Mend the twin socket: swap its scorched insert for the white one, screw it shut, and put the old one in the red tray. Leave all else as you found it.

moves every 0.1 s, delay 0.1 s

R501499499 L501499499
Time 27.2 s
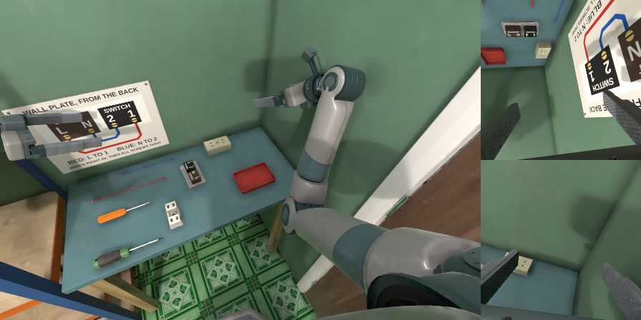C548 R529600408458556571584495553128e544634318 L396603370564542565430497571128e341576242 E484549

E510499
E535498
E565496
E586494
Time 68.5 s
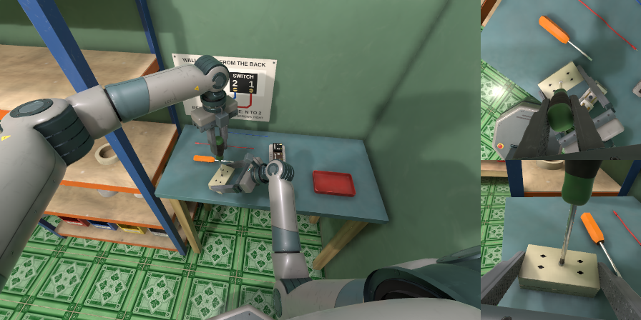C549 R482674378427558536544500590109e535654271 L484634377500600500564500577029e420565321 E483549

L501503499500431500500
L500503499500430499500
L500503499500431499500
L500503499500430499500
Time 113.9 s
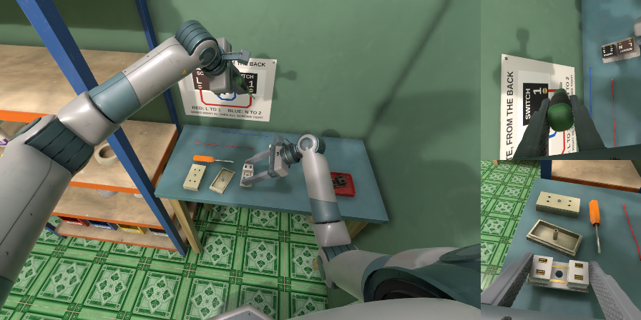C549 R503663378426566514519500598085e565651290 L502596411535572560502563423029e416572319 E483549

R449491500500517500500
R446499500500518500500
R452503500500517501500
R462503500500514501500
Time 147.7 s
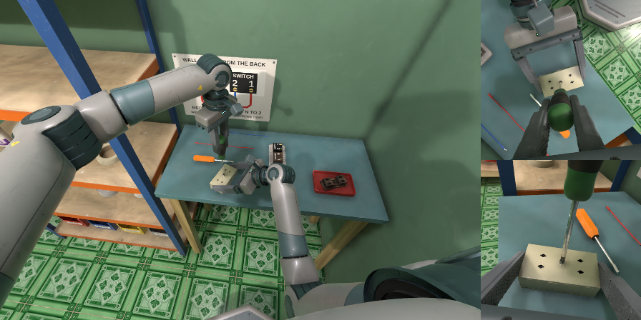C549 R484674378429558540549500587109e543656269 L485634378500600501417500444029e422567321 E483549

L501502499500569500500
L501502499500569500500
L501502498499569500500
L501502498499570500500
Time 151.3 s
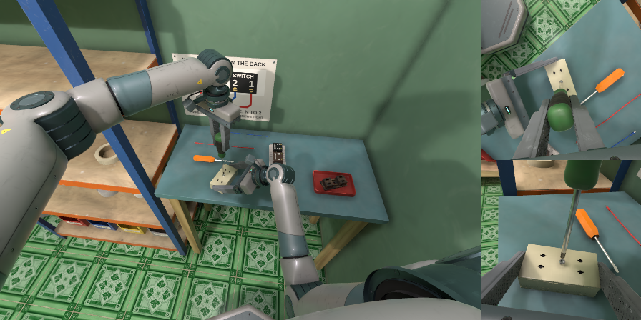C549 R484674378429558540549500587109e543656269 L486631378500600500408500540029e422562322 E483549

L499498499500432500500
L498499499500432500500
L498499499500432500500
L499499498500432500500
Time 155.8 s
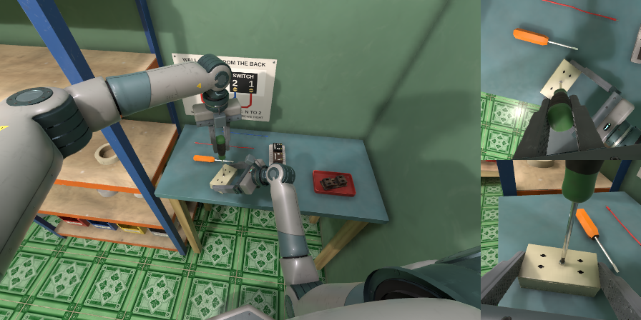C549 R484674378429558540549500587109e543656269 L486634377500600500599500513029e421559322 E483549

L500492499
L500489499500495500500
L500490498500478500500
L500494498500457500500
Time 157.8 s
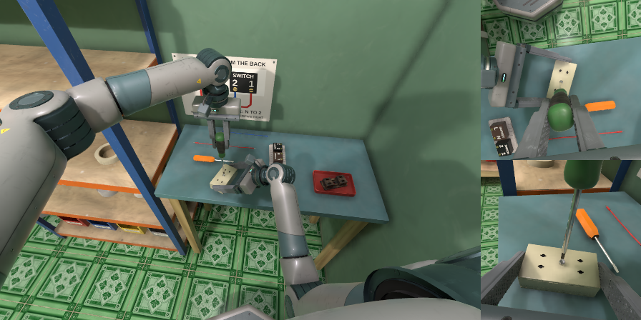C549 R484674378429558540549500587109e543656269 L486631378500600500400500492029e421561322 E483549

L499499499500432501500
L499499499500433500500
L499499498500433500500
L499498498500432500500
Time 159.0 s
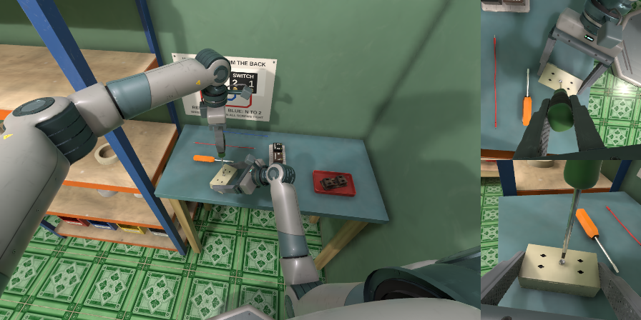C549 R484674378429558540549500587109e543656269 L485631377500600500510500401029e421564322 E483549

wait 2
L500502498
L500505498
L499508498
L499508499501503500500
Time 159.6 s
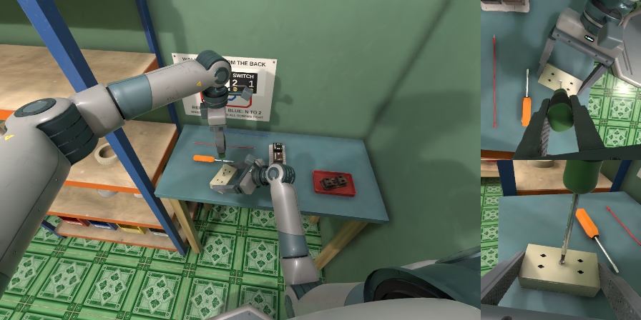C549 R484674378429558540549500587109e543656269 L485632377500600500510500400029e421565321 E483549

L499506499501522500500
L500503499500543500500
L500501499500560501500
L500501499500567501500
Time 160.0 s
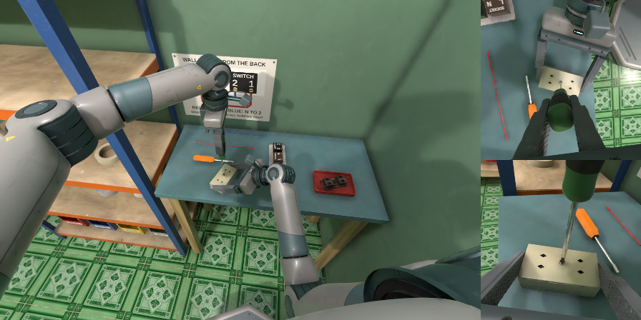C549 R484674378429558540549500587109e543656269 L485634378500600500472500404029e421565322 E483549

L500501499500569500500
L500501500499569500500
L500501499499569500500
L501501499500569501500
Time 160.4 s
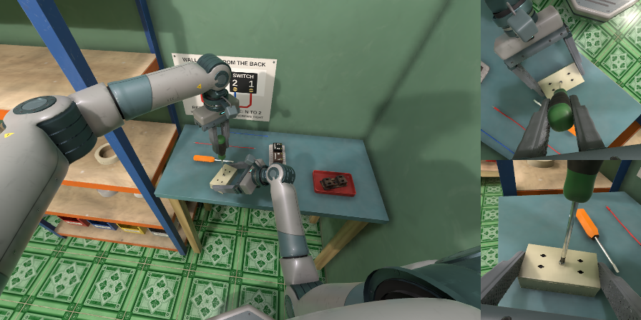C549 R484674378429558540549500587109e543656269 L485634378500600500412500452029e421563322 E483549

L501501498500570501500
L500501498500570500500
L500501498500570500500
L500501498500569500500
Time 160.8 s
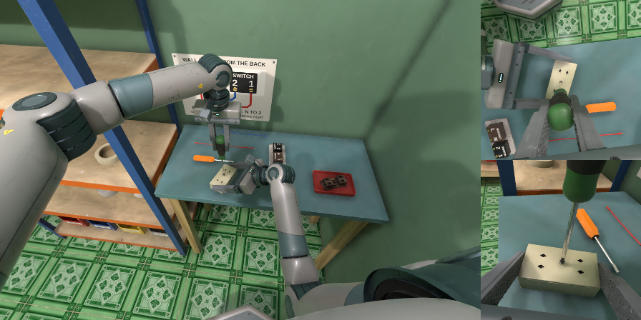C549 R484674378429558540549500587109e543656269 L486634378500600500404500530029e421562322 E483549

L500501498500569501500
L500501498500569501500
L500501498500570501500
L500501498500570501500
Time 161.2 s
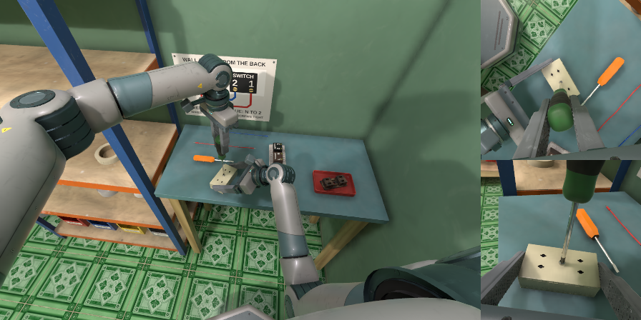C549 R484674378429558540549500587109e543656269 L486634378500600501463500593029e421560322 E483549

L500501498500570501500
L499501498500569501500
L499501498500569500500
L499501498500569500500
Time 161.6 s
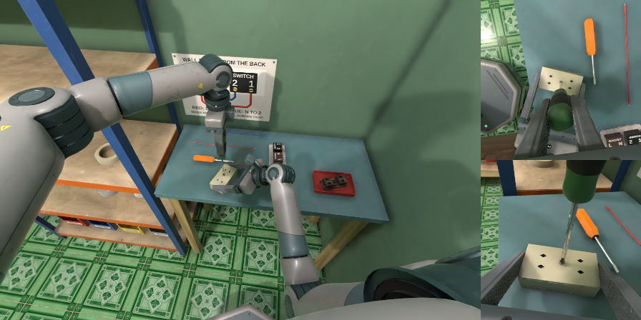C549 R484674378429558540549500587109e543656269 L486634377500600500532500595029e421559322 E483549

L499501498500570501500
L499501498500570501500
L499501498500570501500
L499501499500565500500
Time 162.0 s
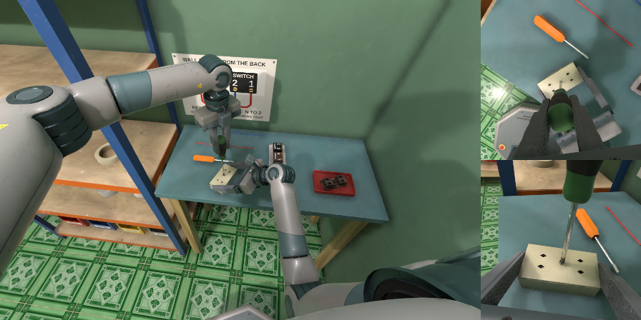C549 R484674378429558540549500587109e543656269 L486634377500600500590500543029e421559322 E483549

L499499499500543500500
L499496499500519500500
L500492499500503500500
L500488499500495500500
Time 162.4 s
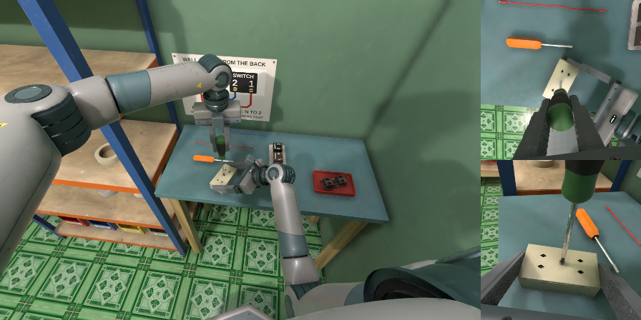C549 R484674378429558540549500587109e543656269 L486633377500600500600500509029e421558322 E483549

L500490498500477500500
L500494498500457500500
L500497499500441500500
L500498500500435500500
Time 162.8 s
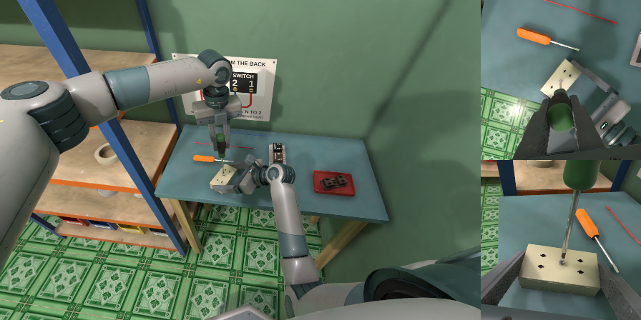C549 R484674378429558540549500587109e543656269 L486631377500600500588500547029e421557322 E483549

L501499500500433500500
L501499499500433500500
L500499499500433500500
L500499499501433500500
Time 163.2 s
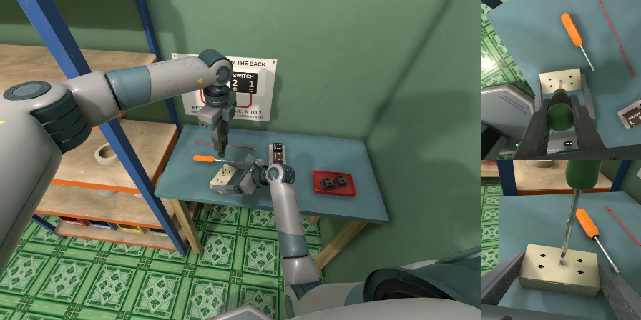C549 R484674378429558540549500587109e543656269 L486631377500600500531500595029e422557322 E483549

L499499500501432500500
L500499500501432500500e502506500
L499499500500432499500
L499499499500432499500
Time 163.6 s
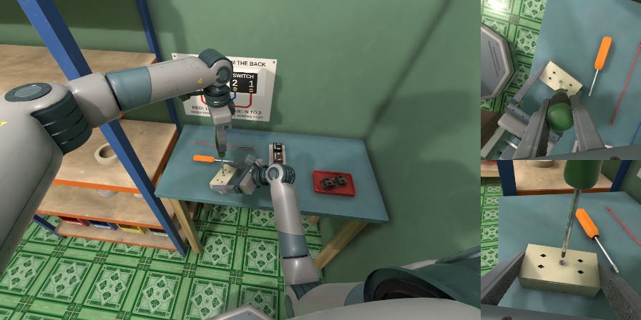C549 R484674378429558540549500587109e543656269 L486631378500600500454500589029e422559322 E483549

L499499499500432500500
L499498499500432500500
L499499499500432500500
L499499499501432500500
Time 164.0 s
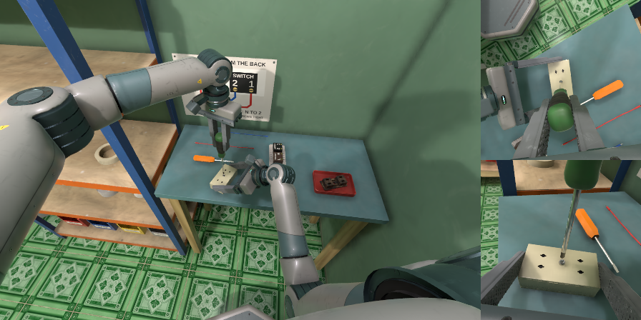C549 R484674378429558540549500587109e543656269 L486631378500600500405500530029e421560322 E483549

L499499499501433500500
L499499499500433500500
L498499498500432500500
L498499498500432500500
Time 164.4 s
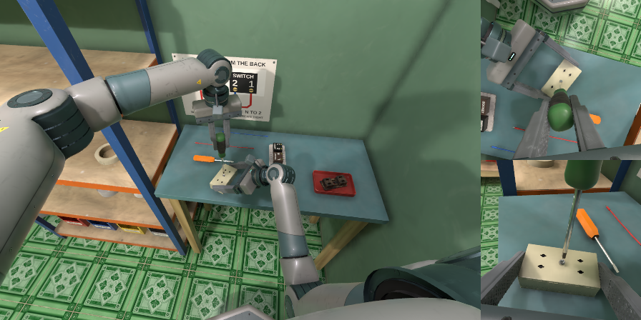C549 R484674378429558540549500587109e543656269 L486631378500600500411500454029e421560322 E483549

L499499498500432500500
L500499498500432500500
L500499498500432500500
L500498498500436500500
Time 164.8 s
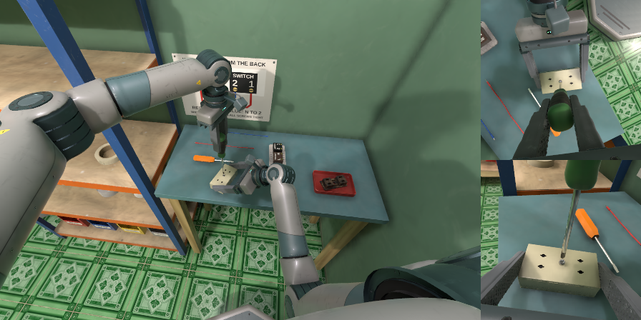C549 R484674378429558540549500587109e543656269 L485631377500600500469500405029e421562322 E483549

L499498498500454500500
L499499498500475500500
hold
L500499499
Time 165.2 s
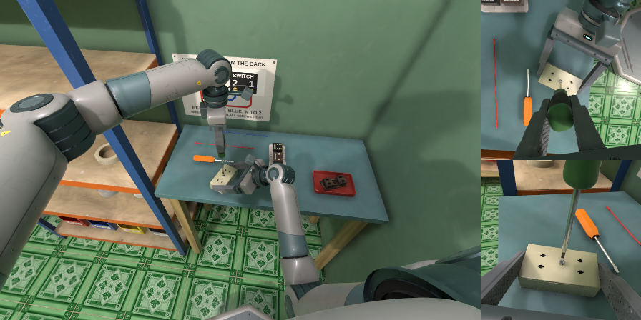C549 R484674378429558540549500587109e543656269 L485631377500600500509500400029e421562322 E483549

hold
hold
L500502499
L500505499
L500508499
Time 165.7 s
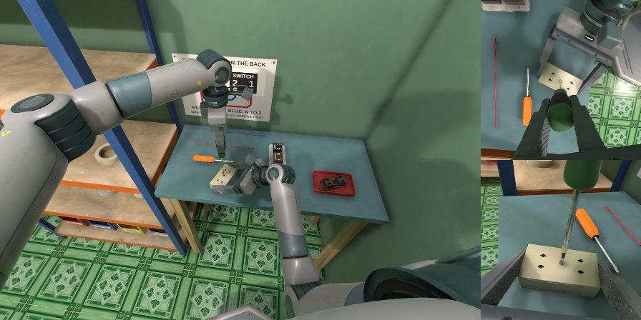C549 R484674378429558540549500587109e543656269 L485632377500600500510500400029e421563322 E483549

L500508499500503500500
L500506499500522500500
L500503499500543500500
L500501499500559500500
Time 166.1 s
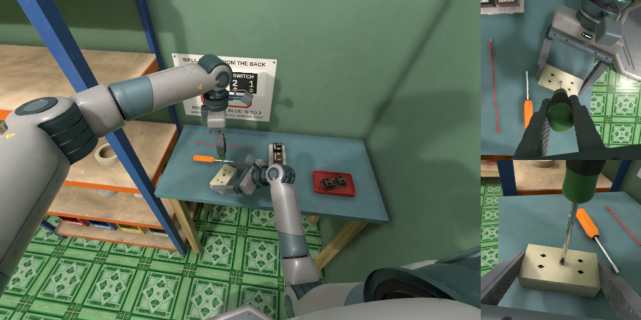C549 R484674378429558540549500587109e543656269 L485634378500600500481500402029e421564322 E483549

L500501499500566500500
L500501499500569500500
L500501499500569500500
L501501499500569500500
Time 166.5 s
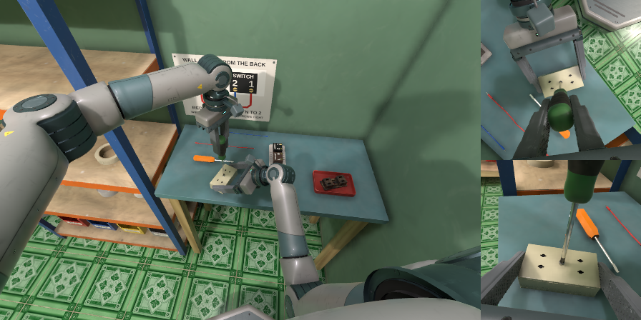C549 R484674378429558540549500587109e543656269 L486634378500600500423500436029e421562322 E483549

L501501499500569500500
L501501499500570500500
L501501499500570500500
L500501499500570500500
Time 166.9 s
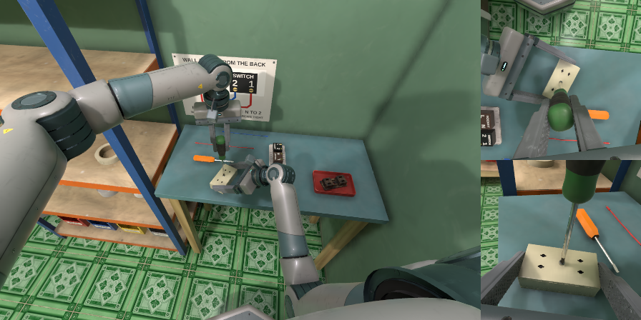C549 R484674378429558540549500587109e543656269 L486634378500600500401500510029e422561322 E483549

L500501498500569500500
L500501498500569500500
L500501498500569500500
L500501498500569500500
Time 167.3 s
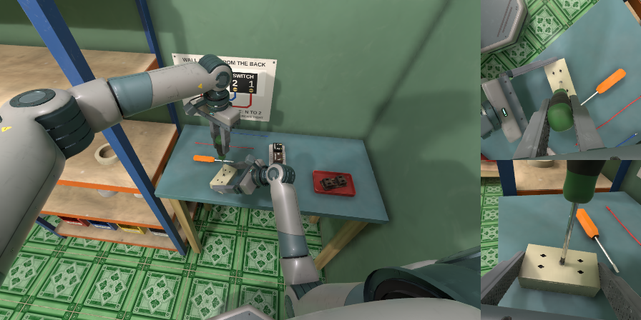C549 R484674378429558540549500587109e543656269 L486634378500600501438500578029e421560322 E483549

L500501498500569500500
L500501498500570500500
L500501498500570500500
L500501498500569501500
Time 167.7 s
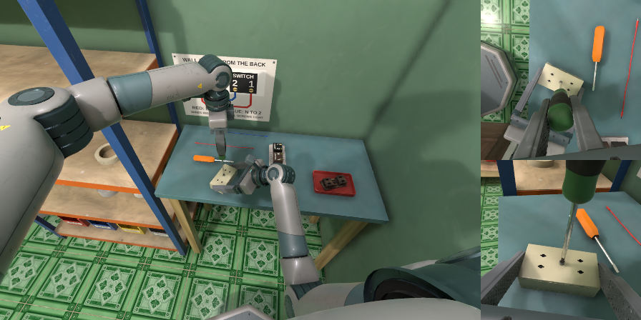C549 R484674378429558540549500587109e543656269 L486634378500600500513500599029e421559322 E483549

L500501498500569500500
L499501498500569500500
L499501498500570500500
L499501499500570500500
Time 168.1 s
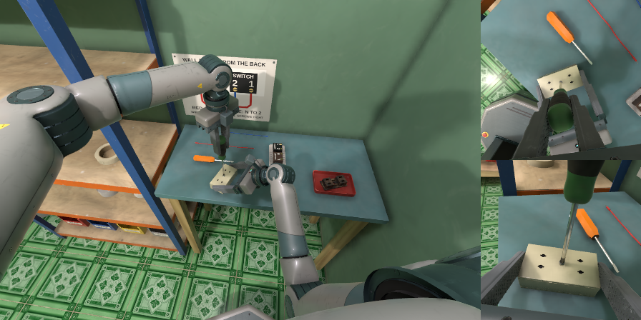C549 R484674378429558540549500587109e543656269 L486634377500600500580500561029e421559322 E483549

L499501499500565500500
L499499499500543500500
L500496499500519500500
L500492499500503500500
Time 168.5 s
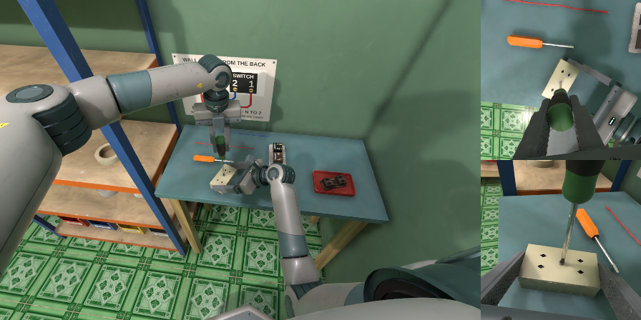C549 R484674378429558540549500587109e543656269 L486634377500600500600500509029e421558322 E483549

L500488499500495500500
L500490499500477500500
L500494498500457500500
L500497499500441500500
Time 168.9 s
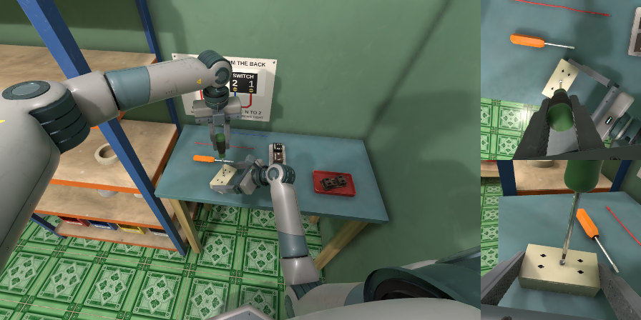C549 R484674378429558540549500587109e543656269 L486631377500600500595500530029e421557322 E483549

L500498499500435500500
L500499499500433500500
L500499499500433500500
L500499499500433500500
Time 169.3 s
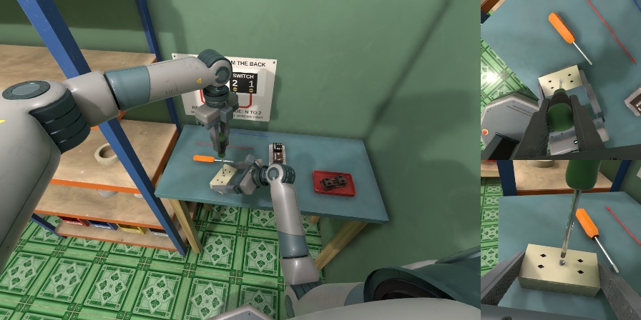C549 R484674378429558540549500587109e543656269 L486631377500600500540500592029e421557322 E483549

L500499500500432500500
L500499500500432500500
L500499499500432500500
L500499499501432500500
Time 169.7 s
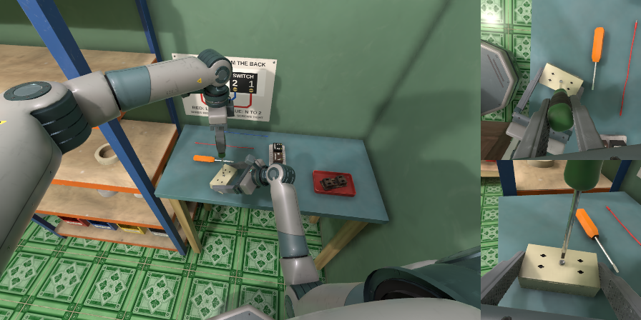C549 R484674378429558540549500587109e543656269 L486631378500600500463500593029e422557322 E483549

L500499499501432500500
L499499499500432500500
L499498499500432500500
L499498499500433500500
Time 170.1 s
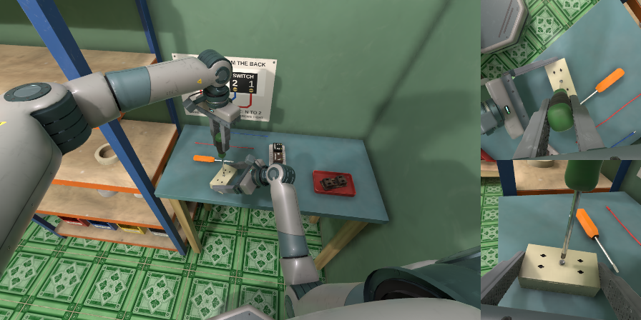C549 R484674378429558540549500587109e543656269 L486631378500600500412500548029e421558322 E483549

L499499499500433500500e501505500
L499499499500432500500
L498499499500432500500
L499498499500432500500
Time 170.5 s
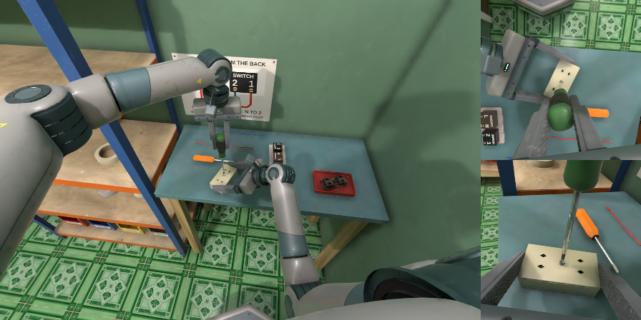C549 R484674378429558540549500587109e543656269 L486631378500600500404500472029e421559322 E483549

L499499498500432500500
L500499498500432500500
L499499498500432500500
L499499499500432500500
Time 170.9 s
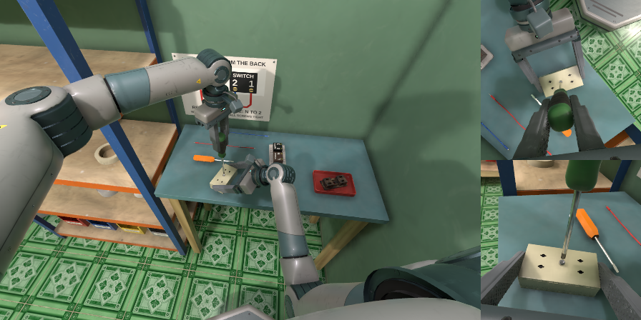C549 R484674378429558540549500587109e543656269 L486631377500600500452500413029e421559322 E483549

L499499498500436500500
L499499498500454500500
L500499498500475500500
hold
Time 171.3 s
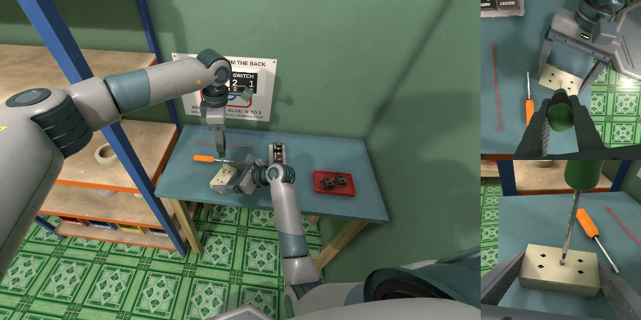C549 R484674378429558540549500587109e543656269 L485631377500600500508500400029e421560322 E483549

L500499499
hold
hold
L499502499
L499506498
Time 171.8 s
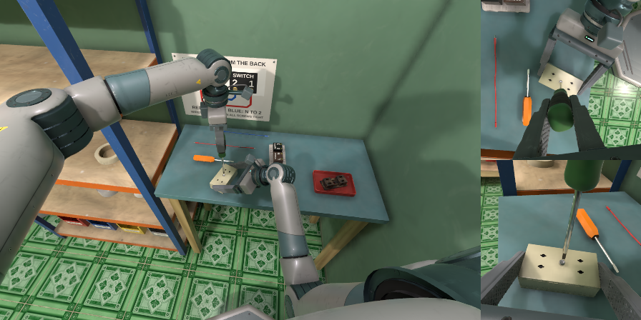C549 R484674378429558540549500587109e543656269 L486631377500600500510500400029e421560322 E483549

L499509498
L499510498500503500500
L499507499500522500500
L500503499500544500500
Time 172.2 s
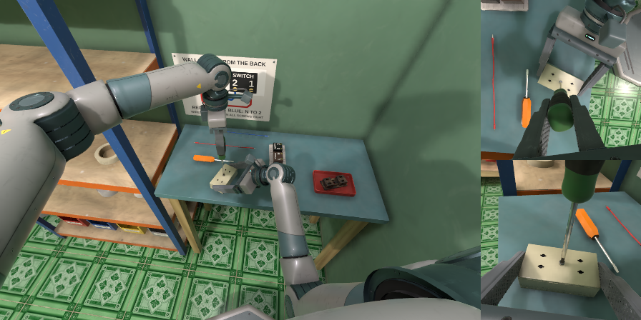C549 R484674378429558540549500587109e543656269 L485634377500600500504500400029e421562322 E483549

L500502500500560500500
L500502500500567500500
L500502500500569500500
L500502499500570500500
